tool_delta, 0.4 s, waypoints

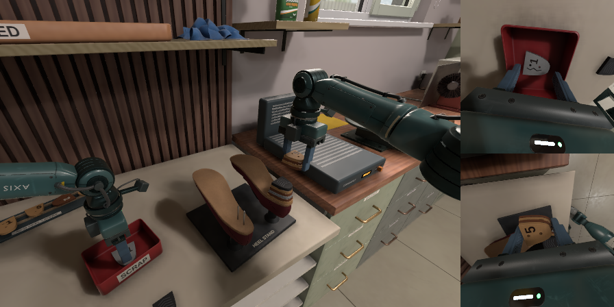R 182 308 491, 0 100 -1, 61 0 -79, 55. L -264 448 326, 0 100 0, 62 0 -78, 65. Base. Head 0 30. Camera 1316, 0 50 87, 100 0 0

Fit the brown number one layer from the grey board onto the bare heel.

R500500500500500500494 L457478459500500500500
